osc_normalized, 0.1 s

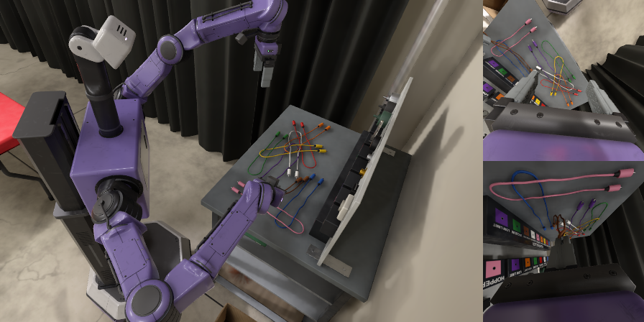R 534 -183 943, 52 58 -63, -74 67 0, 3. L 537 125 1171, 0 0 -100, 0 100 0, 94. Base. Camera 246 -729 1674, 20 67 -72, 98 -20 8

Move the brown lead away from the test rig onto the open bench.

[-0.060, -0.068, -0.133, 0.000, 0.000, 0.000, 1.00, 0.000, 0.000, 0.000, 0.000, 0.000, 0.000, -1.00, 0.000, 0.000, 0.000]
